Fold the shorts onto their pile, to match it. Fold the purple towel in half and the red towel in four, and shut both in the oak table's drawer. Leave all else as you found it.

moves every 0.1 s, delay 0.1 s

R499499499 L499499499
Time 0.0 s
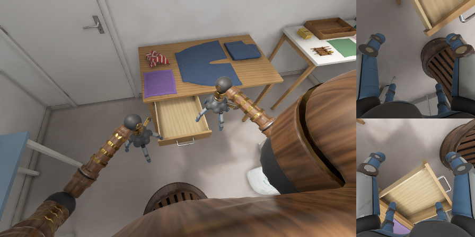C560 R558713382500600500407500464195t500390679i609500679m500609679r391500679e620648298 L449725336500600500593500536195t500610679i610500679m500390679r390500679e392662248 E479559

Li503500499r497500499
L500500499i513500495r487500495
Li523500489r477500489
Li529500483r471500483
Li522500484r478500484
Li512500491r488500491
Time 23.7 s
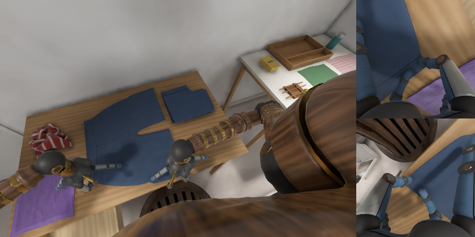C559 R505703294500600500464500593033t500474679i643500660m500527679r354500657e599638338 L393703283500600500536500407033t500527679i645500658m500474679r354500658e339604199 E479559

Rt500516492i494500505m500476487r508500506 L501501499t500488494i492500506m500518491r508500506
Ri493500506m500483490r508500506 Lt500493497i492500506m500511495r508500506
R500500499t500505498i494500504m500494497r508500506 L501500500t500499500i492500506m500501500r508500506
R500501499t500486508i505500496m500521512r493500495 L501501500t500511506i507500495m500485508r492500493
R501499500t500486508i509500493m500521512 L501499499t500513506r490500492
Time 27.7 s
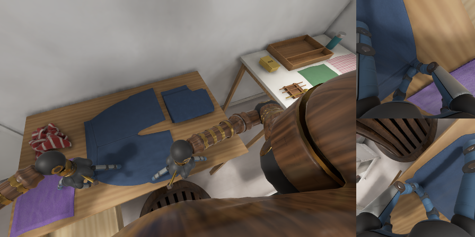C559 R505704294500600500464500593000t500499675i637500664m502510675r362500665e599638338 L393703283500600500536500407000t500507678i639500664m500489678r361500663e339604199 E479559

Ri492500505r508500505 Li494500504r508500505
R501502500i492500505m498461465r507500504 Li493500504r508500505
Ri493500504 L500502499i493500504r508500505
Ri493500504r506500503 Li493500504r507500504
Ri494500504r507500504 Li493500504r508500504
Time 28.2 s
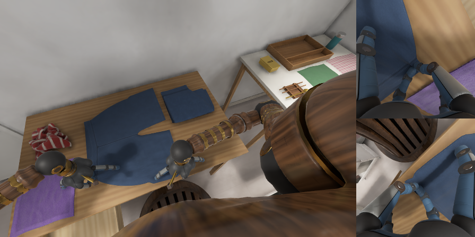C559 R505704294500600500464500593000t500499675i626500671m502511675r374500672e599638338 L393703283500600500536500407000t500507678i627500672m500489678r373500671e339604199 E479559

Ri495500503r507500503 Li494500503r507500504
Ri494500503r505500502 Lr506500503
Rr504500501 Li497500501r505500503
Rr503500501 Li497500501
R501503500 Li497500501
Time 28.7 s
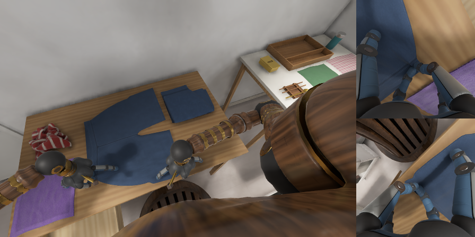C559 R505704294500600500464500593000t500499675i618500676m502511675r383500676e599638338 L393703283500600500536500407000t500507678i619500676m500489678r383500676e339604199 E479559

Ri498500501
hold
Li499500500
R501502500
R500500501 L500500500
R499496503 L500497501
R498491507 L499493503
R498487509 L499489504
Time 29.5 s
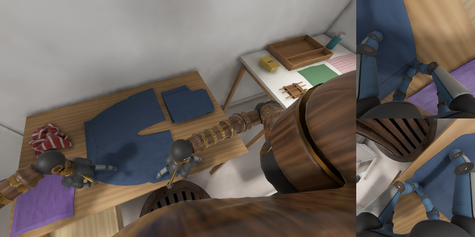C559 R504703295500600500464500593000t500498675i616500677m502511675r384500677e599638338 L393703284500600500536500407000t500507678i615500677m500489678r384500677e339604199 E479559

R497485511499500499500 L498487505
R496484513497500499500t500494504i515500492m498505504r484500492 L498487506
R496489510t500498504i530500481m498501504r470500481 L499491505
R499496504t500497503
Rm499496501
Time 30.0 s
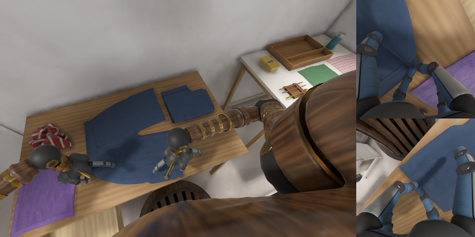C559 R502696300501600497464503593000t500495678i631500669m501513678r369500669e598636340 L392697286500600500536500407000t500507678i615500677m500489678r384500677e338601201 E479559

Rm499494500 L502499499
Rm499494499 L501499499
Rt500515491i498500501m500479486r503500502
Ri491500508m500479485r508500506
Rt500510494i492500506m500487491r508500506
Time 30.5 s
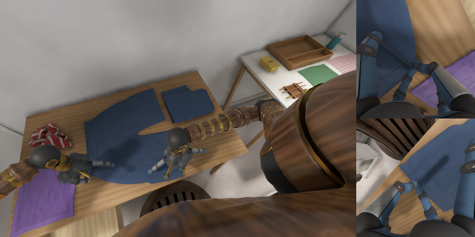C559 R502696301501600497464503593000t500494679i645500659m500508679r355500659e598636340 L392697286500600500536500407000t500507678i615500677m500489678r384500677e338601201 E479559

Rt500502498i492500506m499497497r508500506
Rt500501499m499497498r506500504
R501500498t500493500i505500496m500504499r500500501
R501500496t500482501i510500493m500515501r492500495
R501501494501500500500t500476502m500521501r490500492
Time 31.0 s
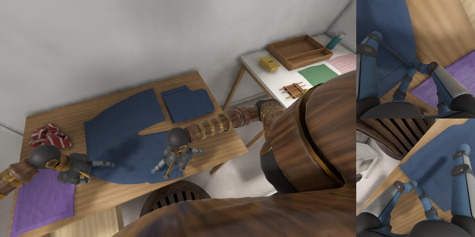C559 R502696300501600497464503593000t500493678i630500670m500510678r365500666e598636340 L392697286500600500536500407000t500507678i615500677m500489678r384500677e338601201 E479559

R500502493t500481500i512500489m500518501r492500493
R500502493501500501500i507500494
R500503493502500501500t500497499i506500495 L501499500
R501504493
R501504493t500501500
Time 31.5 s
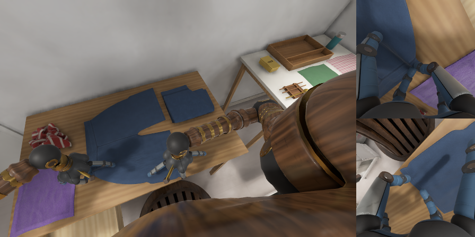C559 R502697297500600499464501593043t500468679i645500658m500531679r354500658e596638339 L392697287500600500536500407000t500507678i615500677m500489678r384500677e338601201 E479559

R501504495m500499500
R500505496
R500504497
R501503498
hold
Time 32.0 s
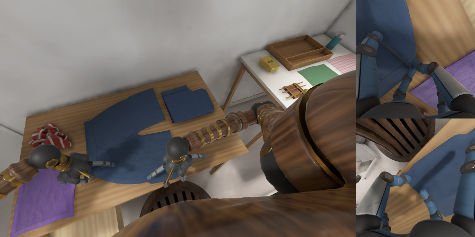C559 R501700295500600500464500593042t500469679i646500657m500531679r354500657e595639338 L392697287500600500536500407000t500507678i615500677m500489678r384500677e338601201 E479559

hold
R501499499
hold
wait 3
R501503500
R501505500
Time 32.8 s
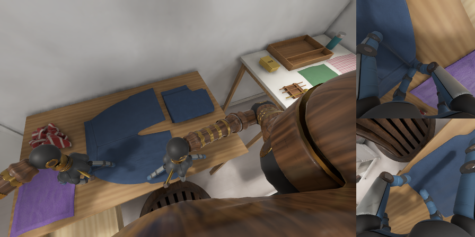C559 R501700294500600500464500593042t500469679i646500658m500531679r354500657e595639338 L392697287500600500536500407000t500507678i615500677m500489678r384500677e338601201 E479559

R501506500
R501506499
hold
hold
R501500500
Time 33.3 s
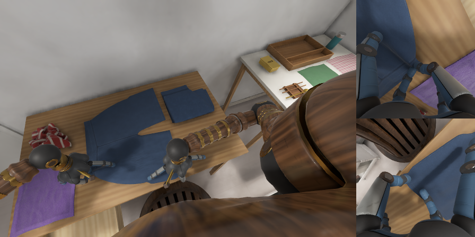C559 R501703294500600500464500593042t500469679i646500658m500531679r354500657e595640338 L392697287500600500536500407000t500507678i615500677m500489678r384500677e338601201 E479559

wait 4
R501501499m499501500
hold
R501501500
R501502500
R502502500501500500500
hold
hold
Rt500500501m500501501
hold
hold
R501502500t500499501
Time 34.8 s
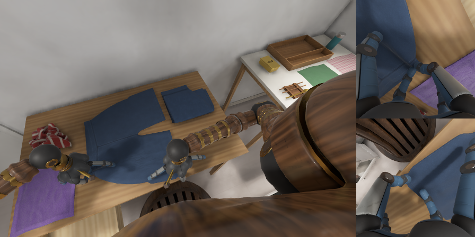C559 R501703295500600500464500593041t500470679i646500658m500531679r354500657e595639338 L392697287500600500536500407000t500507678i615500677m500489678r384500677e338601202 E479559

hold
hold
hold
Rt500498500
hold
Rm499502501
hold
hold
hold
hold
hold
Rt500499501
hold
hold
Rt500498501m499503501
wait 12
Rt500497502
hold
hold
hold
Rt500497501m500502501
hold
hold
hold
hold
Rt500497501
hold
hold
hold
hold
hold
hold
hold
Rt500502501m500498501
Rt500505500m500495500
Rt500505500m500495500
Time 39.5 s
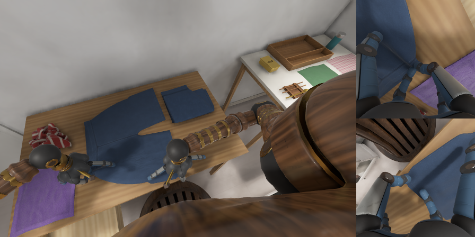C559 R501703295500600500464500593040t500470679i646500658m500530679r354500657e595640338 L392697287500600500536500407000t500507678i615500677m500489678r384500677e338601201 E479559

R501501500t500506500m500494500
Rt500505500m500495500
R501502499t500505500m500494500
Rt500505500m500494500
Rt500505500m500494500
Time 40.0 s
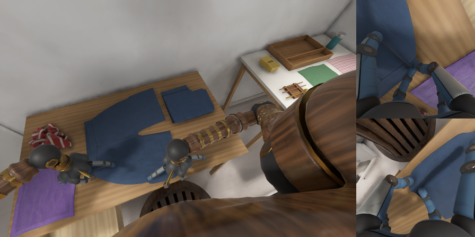C559 R501703295500600501464499593024t500479679i646500658m501523679r354500657e595640338 L392697287500600500536500407000t500507678i615500677m500489678r384500677e338601201 E479559

Rt500505500m499494499
R502502499t500505500m499498499
Rt500505500
Rt500505500
Rt500505500
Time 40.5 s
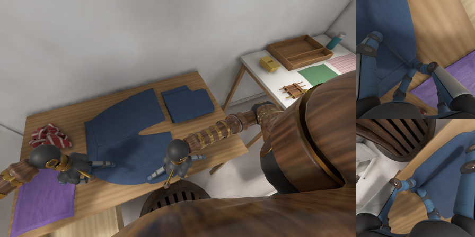C559 R501703295500600501464499593012t500488679i646500658m501519679r354500657e595640338 L392697287500600500536500407000t500507678i615500677m500489678r384500677e338601201 E479559

Rt500504500
R501502500t500505500
Rt500505500
Rt500502500m499498499
Rt500514490i497500502m499477487r504500504
